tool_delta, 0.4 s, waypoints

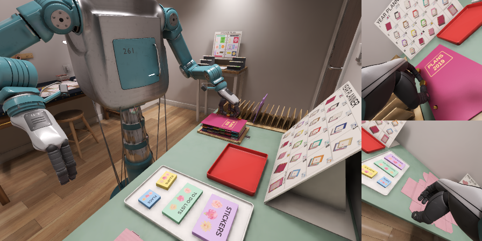R -259 264 306, 0 100 0, 73 0 -69, 33, tips 15 23 124, 21 71 125, 4 71 125. L 224 372 798, -1 100 0, -84 -1 55, 4, tips 18 -33 106, 18 -60 108, 6 -44 63. Base. Camera 427, -1 44 90, 100 2 0

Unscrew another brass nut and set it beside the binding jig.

R500501500500500500501t500500500i500500500m500500500 L502501498501500423496t501492496i502510495m500500500 B500500500
